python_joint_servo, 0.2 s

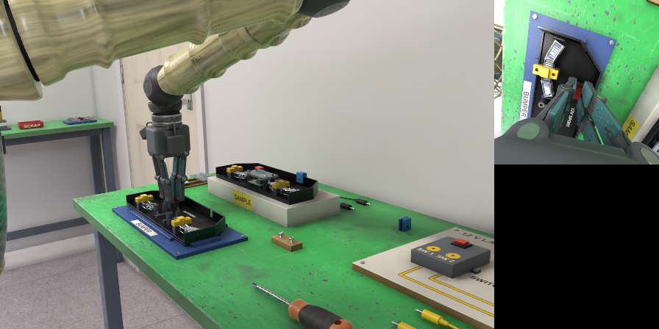R joints 104 15 70 117 95 69 9, 536 133 49, 0 1 -100, 100 0 0, 13. Torso joints 589. Camera 107 -867 350, 52 83 -22, 84 -54 -4
arm.servo_j([1.809, 0.257, 1.221, 2.038, 1.657, 1.202, 0.157])
arm.gripper.move(0.013)
torso.move(0.589)

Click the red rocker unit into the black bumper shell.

arm.servo_j([1.807, 0.254, 1.218, 2.036, 1.656, 1.201, 0.158])
arm.gripper.move(0.000)
